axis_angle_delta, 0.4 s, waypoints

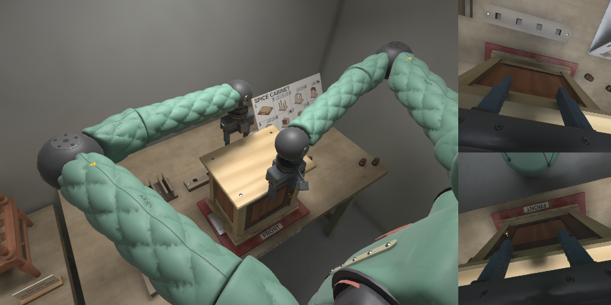R 452 -43 287, -2 -2 -100, -1 100 -2, 71. L 712 -40 286, 1 -1 -100, 1 -100 1, 70. Base. Camera 128 362 998, 57 -36 -74, -53 -85 1

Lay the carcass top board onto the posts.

right position: 0.7 0.0 -1.0; rotation: 0.23 -0.78 -0.58 0.8; gripper: 7.0
left position: -0.6 -0.2 -1.1; rotation: -0.24 0.77 -0.60 0.9; gripper: 7.0
base: 0.0 0.0 0.0
